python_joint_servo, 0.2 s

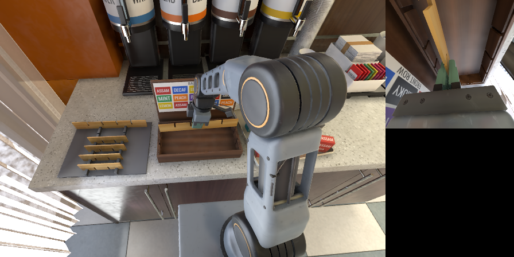R joints -12 17 115 11 46 -85, 451 113 91, 0 14 -99, -100 0 0, 3. Torso joints 496. Base. Head -4 53. Camera 14 161 646, 60 -4 -80, -7 -100 0
arm.servo_j([-0.217, 0.303, 2.012, 0.193, 0.804, -1.490])
arm.gripper.move(0.003)
torso.move(0.496)
base.move(0.000, 0.000, 0.000)
head.move(-0.071, 0.925)

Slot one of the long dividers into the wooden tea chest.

arm.servo_j([-0.221, 0.304, 2.025, 0.196, 0.789, -1.489])
arm.gripper.move(0.000)
